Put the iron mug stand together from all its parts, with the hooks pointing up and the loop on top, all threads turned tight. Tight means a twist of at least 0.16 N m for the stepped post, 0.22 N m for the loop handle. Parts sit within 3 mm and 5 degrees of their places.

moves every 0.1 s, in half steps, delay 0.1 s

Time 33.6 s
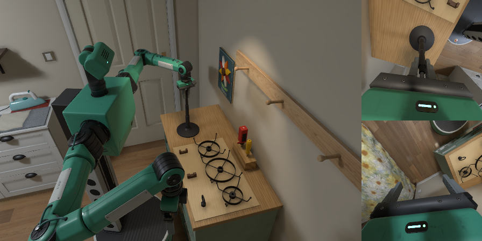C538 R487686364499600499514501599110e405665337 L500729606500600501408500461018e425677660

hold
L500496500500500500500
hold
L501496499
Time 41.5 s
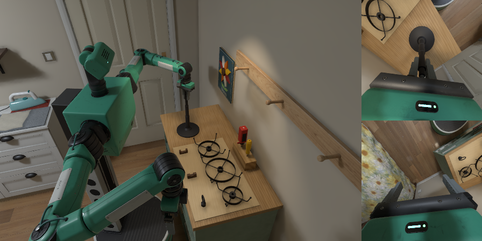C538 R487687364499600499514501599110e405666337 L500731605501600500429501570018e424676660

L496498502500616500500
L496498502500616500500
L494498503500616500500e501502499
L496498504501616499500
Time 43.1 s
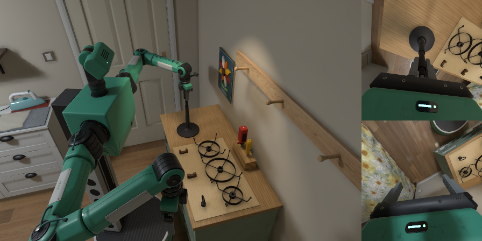C538 R487687364499600499514501599110e406666337 L500731605501600500535499406018e424677660

L502498504499608499500
L500498503499566499500
L500498503499522499500
hold
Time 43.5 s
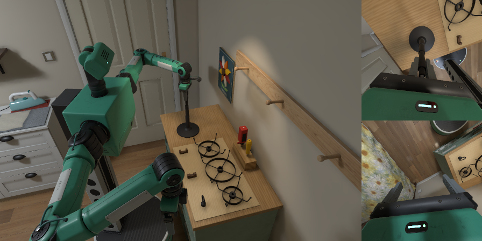C538 R487686364499600499514501599110e406666337 L500731605501600500463500407018e424676660

hold
L499498501500500500500
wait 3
L497498500500500500500
hold
hold
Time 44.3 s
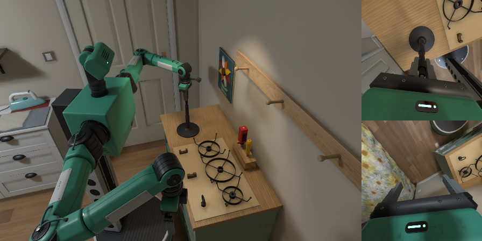C538 R487686364499600499514501599110e406666337 L500731605501600500461500408018e424677660

hold
L499498501500500500510
L499498501500500500509
L497498500500500500509
L497500500500466500500
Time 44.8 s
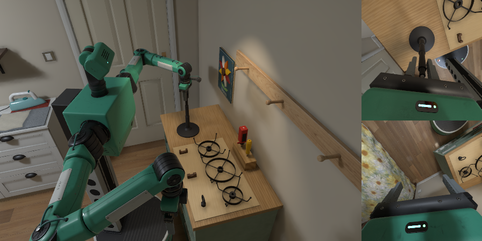C538 R487686364499600499514501599110e406666337 L500731605501600500461500408028e424676660

L500498500499418499500
L501498501500392500500
L499498501500386500500
L497500500500384500500
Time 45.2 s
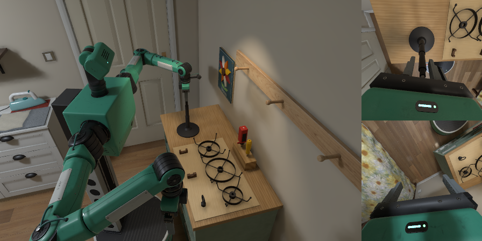C538 R487686364499600499514501599110e406666337 L500731605501600500512499401037e424676660

L497500500500384500500
L497498500500384500500e504502498
L497498500500384500500
L499498501500384500500
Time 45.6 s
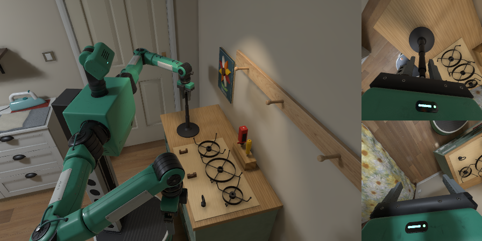C538 R487687364499600499514501599110e406666337 L500731605501600500585499447037e424676660

L497498500499384501500
L497498500499384501500
Re504500498 L497500500501384501500e506506500
L497498500500386500500
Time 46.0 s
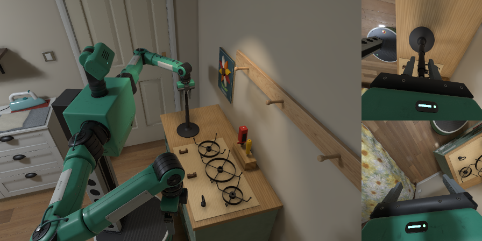C538 R487686364499600499514501599110e406666337 L500731605501600500594499534037e424676660

L500498500500386500500
L497500500499384501500
L497498500500384500500
L497498500500384500500
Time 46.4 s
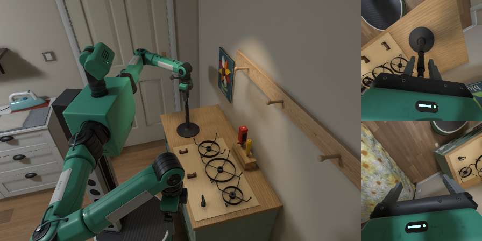C538 R487686364499600499514501599110e406667337 L500731605500600500533500594037e424676660

L499498499500384500500
L497498500500384500500
Re504500498 L497498500500384500500e501506499
L497500500500384500500
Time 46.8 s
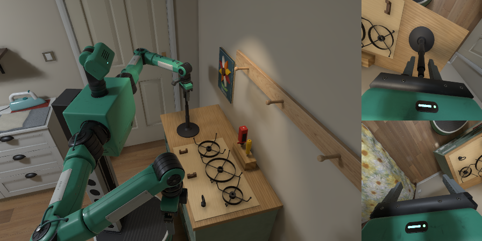C538 R487686364499600499514501599110e406667337 L500731605501600500447501585037e424676660

L500498500500386500464
L497500500500416500500
L497498500499464499500
L497498500499492499500
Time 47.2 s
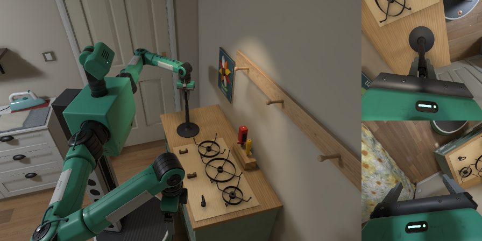C538 R487687364499600499514501599110e406667337 L500731605501600500402501521018e424676660

hold
L497498500500532500500
L497498500500580500500
L497498500500608500500
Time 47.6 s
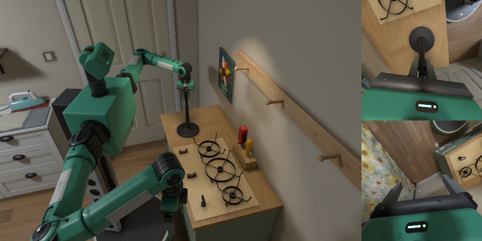C538 R487686364499600499514501599110e406667337 L500731605501600499404501527018e424676660

L496498502500614500500
L496498502500616500500e501504499
L496498502500616500500
L496498502500616500500
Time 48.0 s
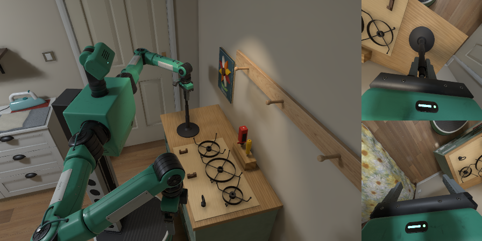C538 R487687364499600499515501599110e406667337 L500731605500600500458500591018e424676660

L494498503500616500500
L494498503500616500500
L496498504500616500500
L496498504500616500500
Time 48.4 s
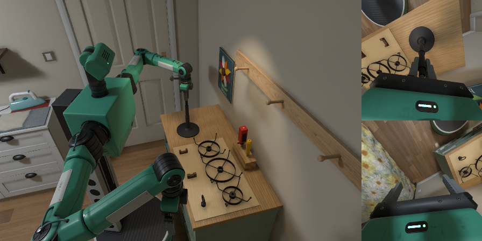C538 R487687364499600499514501599110e406667337 L500731605500600500545500590018e424676660

Re504500498 L496498504500616500500e500506500
Re500494500 L496498504500616500500
L497498506500614500500
L497498506500614500500
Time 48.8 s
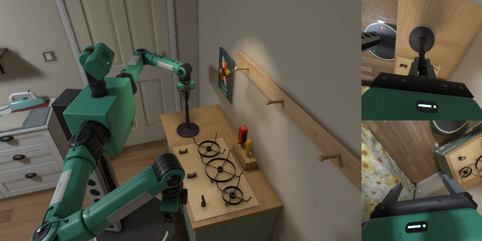C538 R487687364499600499514501599110e406667337 L500731605501600500598499521018e424676660

L497498506500616500500e499504499
L497498506500616500500
L497498506500616500500
L499498504500616500500
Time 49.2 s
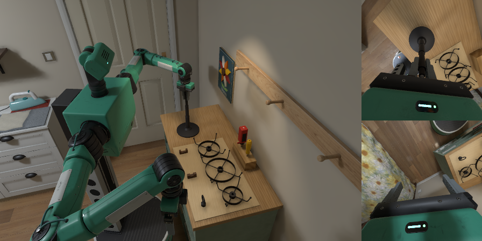C538 R487687364499600499514501599110e406667337 L500732605501600500578499437018e424676660

L500498506500616500500
L499498504500616500500e501504499
L499498504500614500500
L500498503500584500500
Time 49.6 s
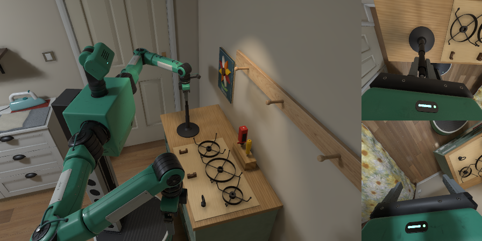C538 R487687364499600499514501599110e406667337 L500732605502600500499500400018e423676660

L500498503500536500500
hold
L500498503500500500500
hold
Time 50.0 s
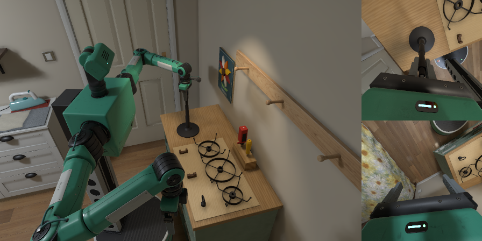C538 R487686364499600499514501599110e406667337 L500732605501600500462500408018e423676660

L499500501500500500500
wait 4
L499498501500500500500
hold
hold
hold
L499498501500500500510
hold
hold
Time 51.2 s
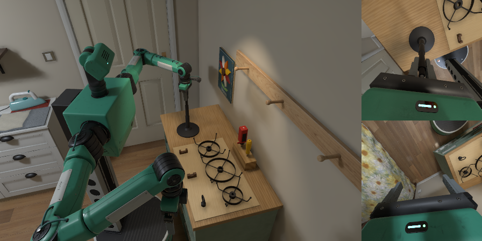C538 R487686364499600499514501599110e406667337 L500732605501600500461500408019e423676660

L497500500
L497500500500484500508
L497498500500438500500
L499496501500400500500
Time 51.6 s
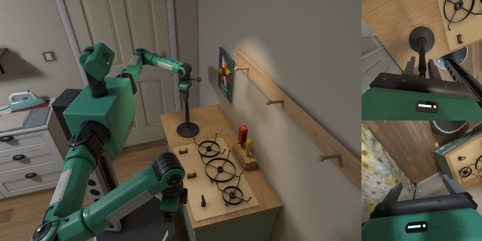C538 R487686364499600499514501599110e406667337 L500732605501600500466500406036e423676660

L500498500500388500500
L497500500500384500500
L497498500499384499500
L497498500499384499500
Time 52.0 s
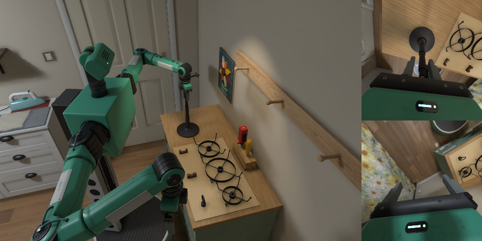C538 R487686364499600499514501599110e406667337 L500732605501600500546499411036e424675660

L499498501500384500500e504504498
L500498500499384501500
L499498499499384501500
L497500500500384500500
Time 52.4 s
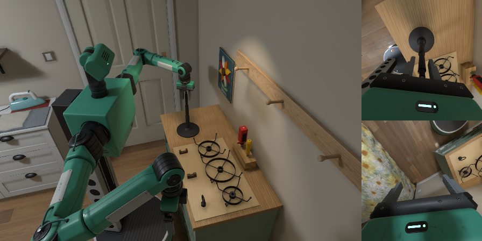C538 R487687364499600499514501599110e406667337 L500731605502600500598498481036e423676660

L497500500500386500500
L497498500500386500500
L497498500500384500500
Re504500498 L499498501500384500500e503506500
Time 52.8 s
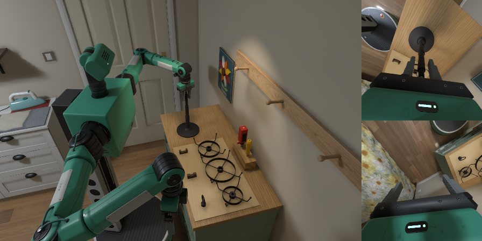C538 R487686364499600499514501599110e406667337 L500732605501600500577499564036e424675660

L497500500497384500500
L499498499499384499500
L497500500499384501500
L499498501499384501500
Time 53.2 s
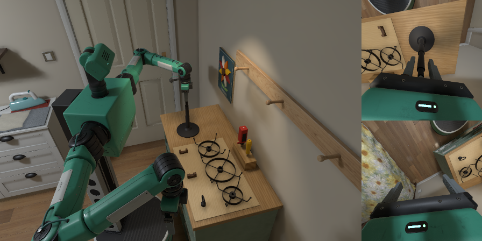C538 R487687364499600499514501599110e406667337 L500732605501600500498500600036e424676660

L497498500500384500500
L497498500500386500500
L497498500500386500500
Re504500498 L497500500500398500464e503506500
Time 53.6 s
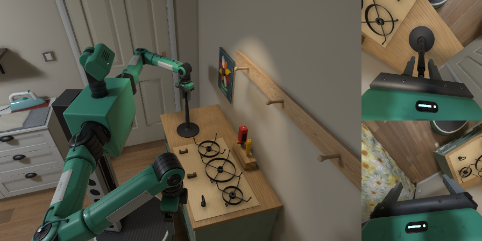C538 R487687364499600499514501599110e406667337 L500731605501600500421501561036e424675660

L500498500499442499500
hold
hold
L497498500500516500500
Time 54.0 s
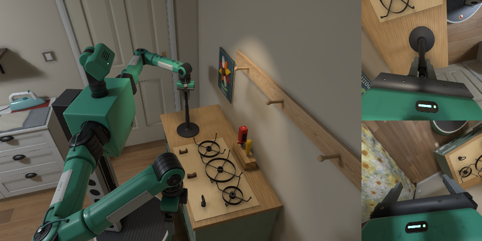C538 R487686364499600499514501599110e406668337 L500732605501600500402501517018e424676660

L497498500500560500500
L496498502500600500500
L497498500500614500500
L496498502501616499500
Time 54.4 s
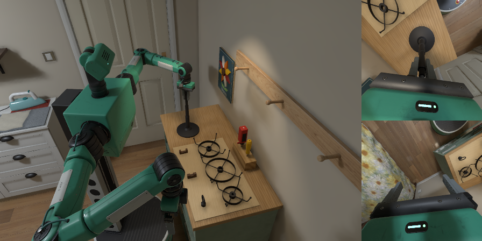C538 R487687364499600499514501599110e406668337 L500732605501600500418501557018e424676660

L496498502501616499500
L496498502500614500500
Re504500498 L496498502500614500500e501506499
L496498502501616499500
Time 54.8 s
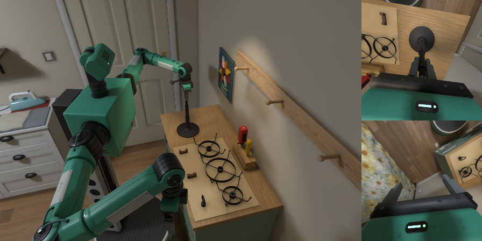C538 R487687364499600499515501599110e406668337 L500732605501600500492500600018e424675660

L496498504501616499500
L496498504501616499500
L496498504501616499500
L496498504501616499500
